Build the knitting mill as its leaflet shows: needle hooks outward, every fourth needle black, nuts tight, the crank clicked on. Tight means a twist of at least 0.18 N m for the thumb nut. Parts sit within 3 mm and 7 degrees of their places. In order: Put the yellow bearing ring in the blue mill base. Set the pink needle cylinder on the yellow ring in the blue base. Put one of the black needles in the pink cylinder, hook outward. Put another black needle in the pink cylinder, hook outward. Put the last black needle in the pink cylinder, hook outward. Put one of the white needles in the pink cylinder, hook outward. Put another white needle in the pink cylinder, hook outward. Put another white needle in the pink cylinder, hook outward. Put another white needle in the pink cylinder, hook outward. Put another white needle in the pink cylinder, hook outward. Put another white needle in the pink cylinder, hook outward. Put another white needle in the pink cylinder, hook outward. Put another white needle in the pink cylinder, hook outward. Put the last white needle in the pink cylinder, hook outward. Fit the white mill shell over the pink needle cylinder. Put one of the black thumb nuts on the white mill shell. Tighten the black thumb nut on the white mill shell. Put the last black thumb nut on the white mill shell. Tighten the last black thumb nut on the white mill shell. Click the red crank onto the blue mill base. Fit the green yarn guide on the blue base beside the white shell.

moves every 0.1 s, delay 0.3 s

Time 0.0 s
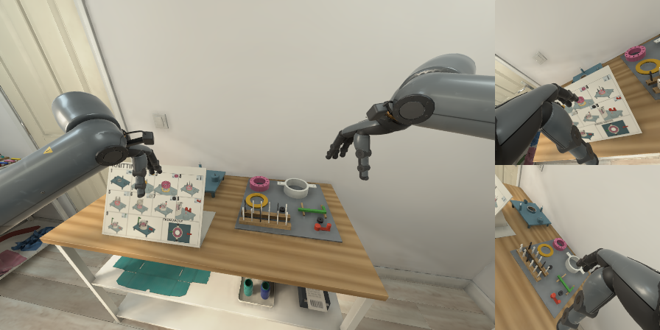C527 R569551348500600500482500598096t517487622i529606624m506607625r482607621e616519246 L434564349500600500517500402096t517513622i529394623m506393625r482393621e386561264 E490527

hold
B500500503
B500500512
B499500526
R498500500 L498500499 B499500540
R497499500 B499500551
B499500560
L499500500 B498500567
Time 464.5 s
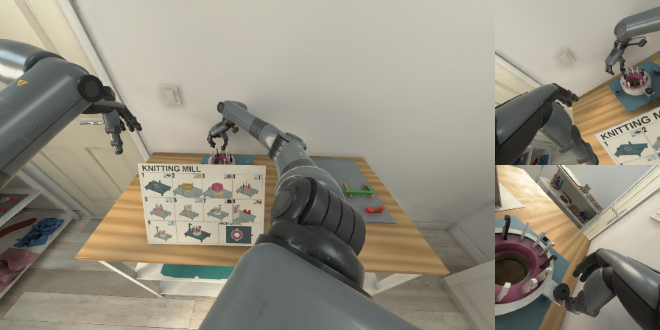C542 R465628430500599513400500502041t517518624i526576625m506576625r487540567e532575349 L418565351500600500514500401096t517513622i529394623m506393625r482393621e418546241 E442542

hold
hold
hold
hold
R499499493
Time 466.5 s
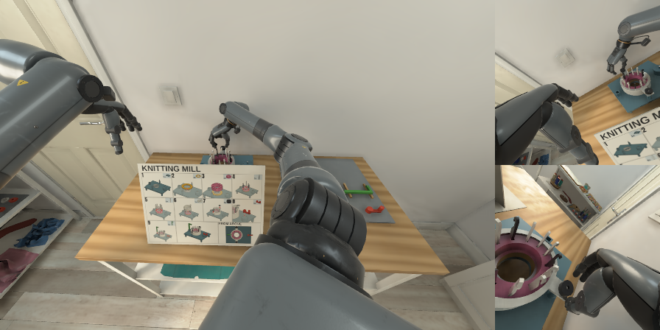C542 R465628429500599513400500503042t517518624i526576625m506576625r487540567e534576348 L418565351500600500514500401096t517513622i529394623m506393625r482393621e417546241 E442542

R506499483t506503500e523497496
R502498482t507503500
R504499484t508504500
R509499492t505505500
R509500509t501502500
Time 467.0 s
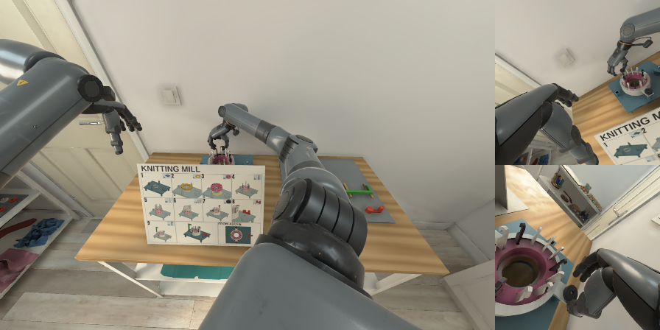C542 R467628423501599514400500503045t514514623i526576625m506576625r487540567e543576346 L418565351500600500514500401096t517513622i529394623m506393625r482393621e417546241 E442542

R504501522t498500500
R492501524t497499500
R481500518
R484499509
hold
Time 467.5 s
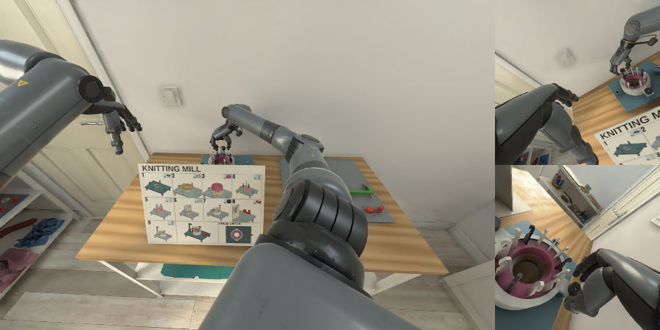C542 R469628426500599514400500503041t519519623i526576625m506576625r487540567e538576348 L418565351500600500514500401096t517513622i529394623m506393625r482393621e417546241 E442542

hold
hold
hold
hold
hold
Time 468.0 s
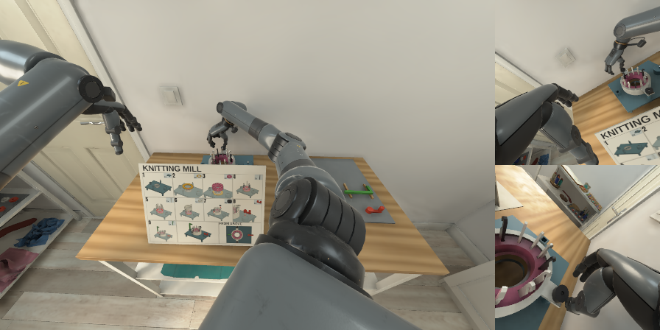C542 R465628430501599514400500503041t517518623i526576625m506576625r487540567e532576349 L418565351500600500514500401096t517513622i529394623m506393625r482393621e417546241 E442542

hold
hold
R512500487t500502500i500497500m500497500
R521500475500497501500t500504500m500498500
R517500479500485500500t502520496i499490498m500491497r500500498
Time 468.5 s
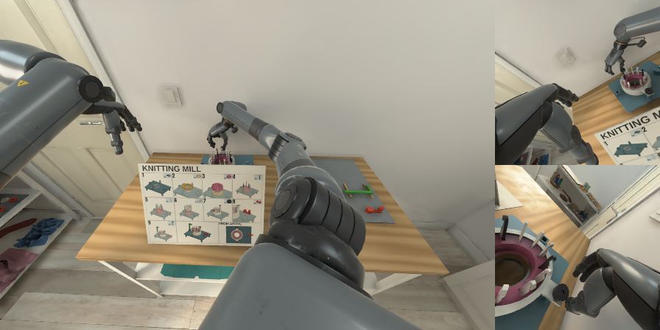C542 R465628430501599514400500503041t517518623i526576625m506576625r487540567e532576349 L418565351500600500514500401096t517513622i529394623m506393625r482393621e417546241 E442542

R506499490500474500500t504535489i499482496m500484495r500500497
R498500497499480501500t504536486i498481495m500482494r500500497
R495501499499492500500t499489503i501506502m500503503r500500502
R496501499t498486503i501510502m500506503
R496501499t497485503i501511502m500507503
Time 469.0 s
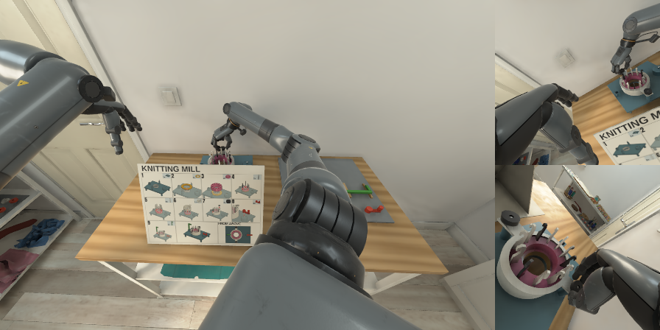C542 R471628423497599514402500478015t518533621i525563623m506567622r487540564e538576348 L418565351500600500514500401096t517513622i529394623m506393625r482393621e417546241 E442542

Rt499491501i500504500m500503500 L499500500
Rt500499500i500499500m500500499 L499500500
R501500500t500509499i500496499m500495499 L501500500
Ri499495500m500495500
Ri500495500m500495500
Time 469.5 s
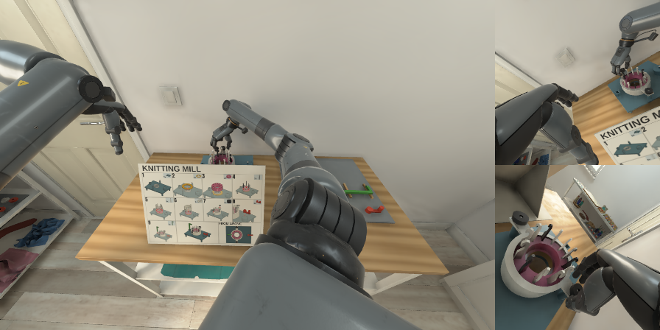C542 R470628422497599514403500477038t516518624i526573625m506572625r487540567e537576348 L418565351500600500514500401096t517513622i529394623m506393625r482393621e417546241 E442542

Rt501500500i500496500m500495500
Ri500495500m500495500
Rt500499500i500495500m500495500
Ri500495500m500495500
Ri500495500m500495500
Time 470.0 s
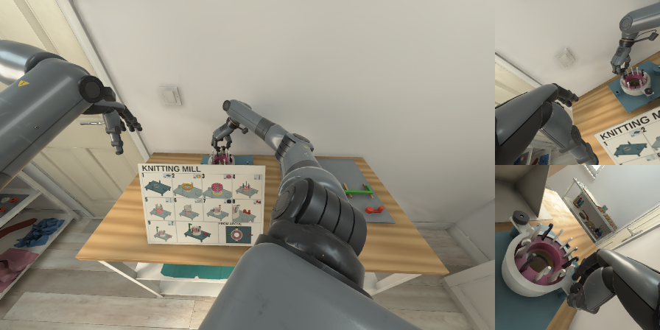C542 R470628422497599514403500477025t517525624i525566625m506565625r487540567e537576348 L418565351500600500514500401096t517513622i529394623m506393625r482393621e417546241 E442542

Ri500495500m500500499
R501500500i499495500
Ri499494500
Rt500504499i500498499m500499500
Rt501516496i499493497m500494498r500500498
